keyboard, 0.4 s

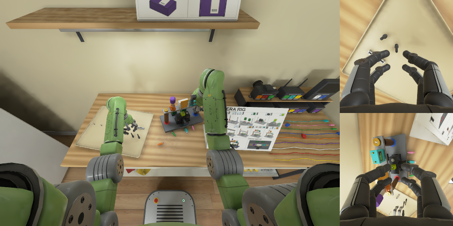R 155 525 463, -3 95 31, 21 31 -93, 21, tips 18 -19 146, 18 19 147, -18 19 147, -18 -19 146. L -269 701 402, 0 100 0, -87 0 -50, 28, tips 18 21 147, 18 -23 147, -18 -22 147, -18 22 147. Base. Head 0 52. Camera 1620, 0 79 61, 100 0 0

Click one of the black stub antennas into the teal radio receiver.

L> a1 f40 x17 thumb 0 -10 -3 index 0 13 -4 middle 0 13 -4 ring 0 -13 -4
